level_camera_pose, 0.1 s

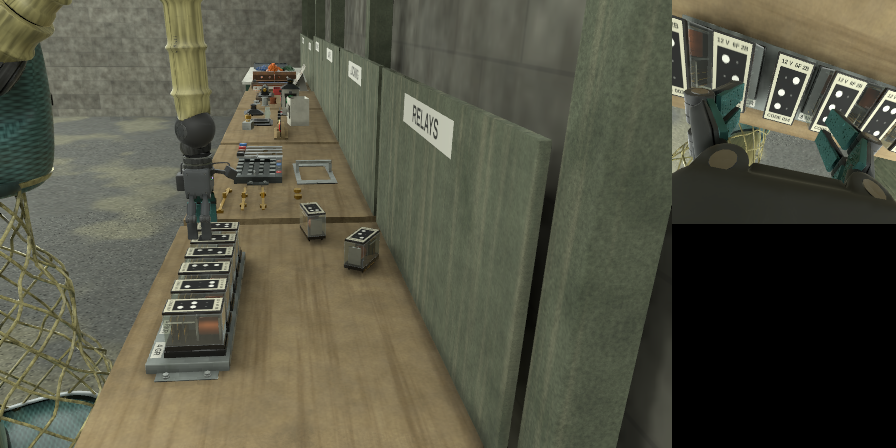R -301 454 1212, 1 100 1, 9 1 -100, 100. Base. Camera 1481, 0 34 94, 100 -1 0
R425613553501600501509501400100 B500500500

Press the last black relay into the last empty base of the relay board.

R421607553500600501509500400100
